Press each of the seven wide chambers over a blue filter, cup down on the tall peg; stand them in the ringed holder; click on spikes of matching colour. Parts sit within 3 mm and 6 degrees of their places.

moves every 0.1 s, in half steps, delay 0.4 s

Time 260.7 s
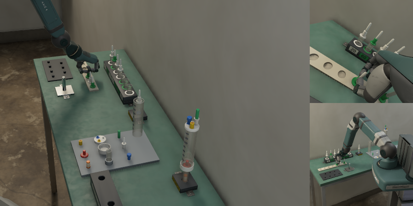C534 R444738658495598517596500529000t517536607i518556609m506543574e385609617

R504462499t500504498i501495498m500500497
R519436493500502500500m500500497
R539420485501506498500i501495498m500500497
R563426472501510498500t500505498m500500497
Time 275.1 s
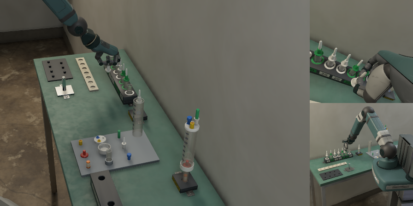C534 R471715633501598518600498508000t518536606i519554608m506544564e385598601

R538522473499504498500
R517512487
hold
hold
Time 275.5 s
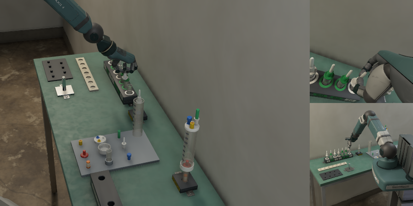C534 R488717621504598517600496499000t518536606i519554608m506545563e392607595

hold
hold
R500508500501500496500
R500514500500498494500
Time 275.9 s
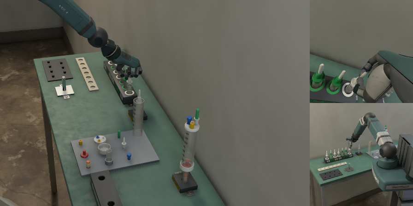C534 R491719619505598517600496498000t518536606i519554608m506545563e395612594

R500518500
R502518499
R500520500
R500520500
R500514500
